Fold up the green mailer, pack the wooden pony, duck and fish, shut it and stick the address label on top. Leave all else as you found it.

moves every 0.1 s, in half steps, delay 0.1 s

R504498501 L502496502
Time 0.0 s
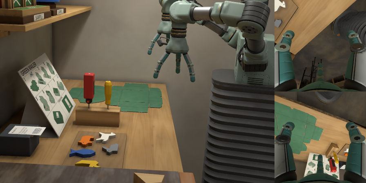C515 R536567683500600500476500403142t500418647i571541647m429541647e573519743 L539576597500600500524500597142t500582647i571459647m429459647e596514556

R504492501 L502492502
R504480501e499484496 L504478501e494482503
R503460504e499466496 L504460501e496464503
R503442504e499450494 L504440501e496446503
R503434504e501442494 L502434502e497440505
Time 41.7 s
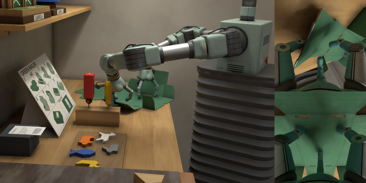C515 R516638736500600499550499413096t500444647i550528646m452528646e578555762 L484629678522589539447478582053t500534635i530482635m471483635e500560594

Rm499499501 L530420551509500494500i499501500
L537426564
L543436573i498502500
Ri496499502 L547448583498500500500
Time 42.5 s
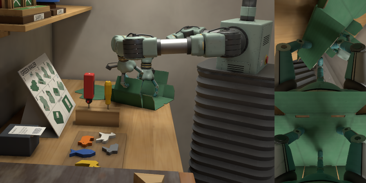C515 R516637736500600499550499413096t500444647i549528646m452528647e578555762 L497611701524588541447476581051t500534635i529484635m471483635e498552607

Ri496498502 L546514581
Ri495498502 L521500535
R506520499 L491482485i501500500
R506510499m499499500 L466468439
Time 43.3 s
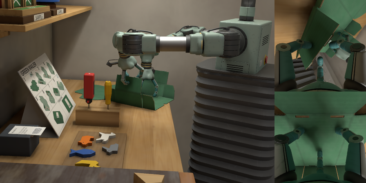C515 R517636736500600499550499413094t500444647i546527648m451527647e578554763 L495608699522590539447478582052t500534635i529483635m470483635e498548609

R504476499i502501499 L464490411485500509500t500498498i499501498m502501498
R500484492i503501499 L514478426482500514500t500497499i497502499m503502499
R493488485i503501499 L570466440479498518500t500497498i498502498m503502498
R489492476 L623480462478498523500t500497499i496502498m504502498
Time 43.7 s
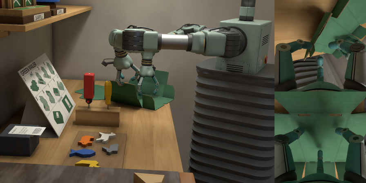C515 R516633736499600499550499413095t500444647i547527647m451528647e579552764 L491606684517594531448481583048t500532634i527484634m472484634e498543599

R486498472 L646508476480496524500t500493497i490505495m510506495
R486502470 L642548489486496523500t500500501i498501499m502501499
R486504472 L621574495494496520500t500498499i494503498m506503498
R490502478 L591576499497498515500t500501500i504498502m496498502
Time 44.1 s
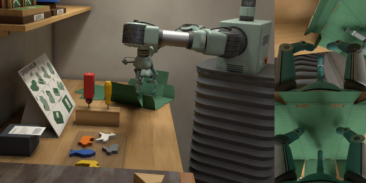C515 R514632731499600499550499413096t500444647i548528647m451528647e576552761 L513609680502598521449483584036t500528633i522487631m478488631e498538598

R493500483 L561560500500498510500
L535534501
L518514500501500504500
hold
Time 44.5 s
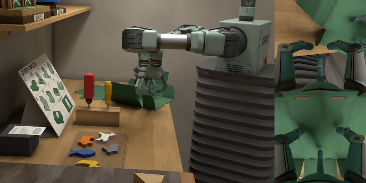C515 R512633728499600499550499413096t500444647i548528647m451528647e574553758 L523619680496598521449480584041t500528632i525486632m475486632e498544605

L504498499
hold
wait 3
L500498498
hold
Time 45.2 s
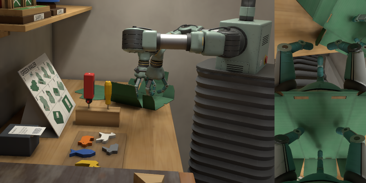C515 R512633728499600499550499413096t500444647i548528647m451528647e574553758 L523619680496598521449480584041t500528632i525486632m475486632e498544605

hold
hold
R502514500 L502516502t500498500i498501500m502501500
R502528500 L501532504t500496499i496502498m504502498
R504538497 L501544506t500496500i498502500m502501500
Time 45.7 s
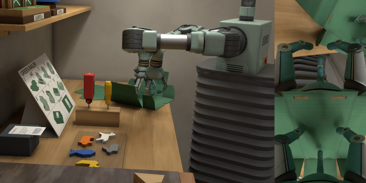C515 R512633728499600499550499413096t500444647i548528647m451528647e574553758 L523619680496598521449479584041t500528632i525486632m475486632e498545605

R502532500 L500544508t500497500i497502499m503502499
R502524500 L499538506t500492497i489506495m511506495
R504522499 L501530504t500497501i497502501m503502501
R504522501 L499518504t500498501i498501502m502501502
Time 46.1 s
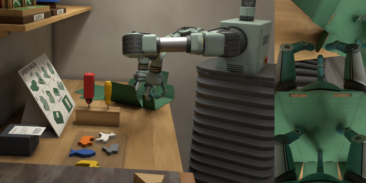C515 R512637728500600499550499413097t500444647i550528646m451528647e573556757 L523627681496598521449480584028t500522631i519489630m481489630e498550607

R504522501i498500501 L498510502t500499502i499501503m501500503
L498504502t500497501i497502501m503502501
Lt500496500i496502500m504502500
Ri497499502 L500500500t500499499i498501499m502501499
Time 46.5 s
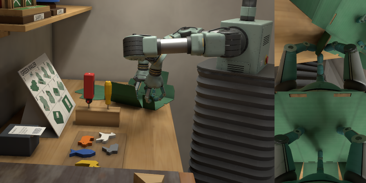C515 R512638728500600499550499413097t500444647i550529646m451528646e573556756 L523630681495598521449480584021t500519633i516491633m484491632e499552607

Rm501500500 Lt500494497i492505495m508505495
Lt500498500i499501500m501501500
Ri496498502 Lt500497499i496502498m504502498
Lt500493496i491505494m509505494
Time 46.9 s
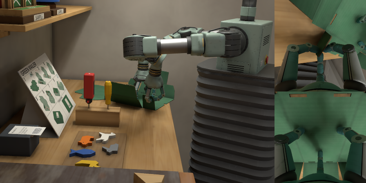C515 R512638728500600499550499413097t500444647i550529646m451528646e573556756 L522630681495598521449479584009t500514631i511494630m489494630e499552607

R506522501498498502500 Lt500498501i499501502m501501502
Ri495498502m500499501 Lt500500501i498501500m501500500
Lt500494496i489506492m509503494
Rm501499501 Lt500488490i482510483m517508485
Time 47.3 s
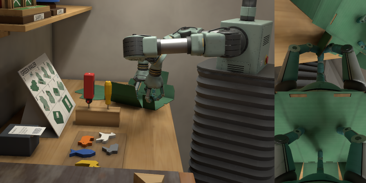C515 R512638728500600499550499413097t500444647i550529646m451528646e573556756 L523630681495598521449479584005t500511631i510495631m491496630e499552607

Ri495497502 L500498502t500488490i482510482m517508484
L496494503500498498500t500487489i480512480m516506485
L491488506497496496500m517506485
Ri494497502 L484482511495494495500i480512479
